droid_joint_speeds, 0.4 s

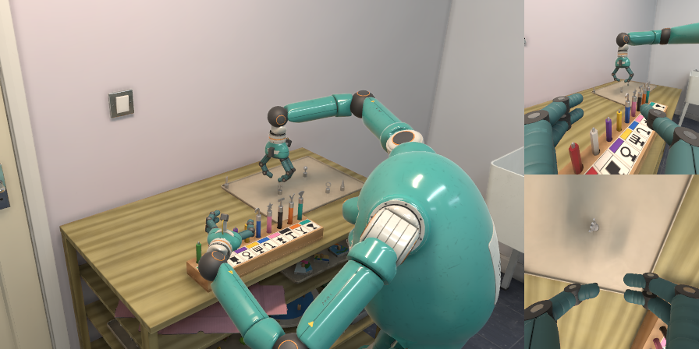R joints 87 82 -72 97 98 -83 -131, 489 -350 110, -2 2 -100, -97 23 2, 29, tips 0 -24 129, 12 22 131, -12 23 131. L joints 37 51 -18 107 -52 47 -161, 476 83 186, 18 -98 -5, -98 -18 -7, 79, tips 0 49 145, 12 -48 147, -12 -48 147. Torso joints 453. Base. Camera -15 1279 977, 29 -85 -45, -94 -34 3

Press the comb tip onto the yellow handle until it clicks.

[-0.29, 0.06, -0.02, -0.39, -0.05, 0.23, -0.45, 0.77, 0.000, 0.000, 0.000, 0.000, 0.000, 0.000, 0.000, 0.000, 0.000, 0.00, 0.00, 0.00, 0.00, 0.00, 0.00, 0.00, 0.37, 0.000, 0.000, 0.000, 0.000, 0.000, 0.000, 0.000, 0.000, 0.000, 0.000, 0.000, 0.000, 0.000]
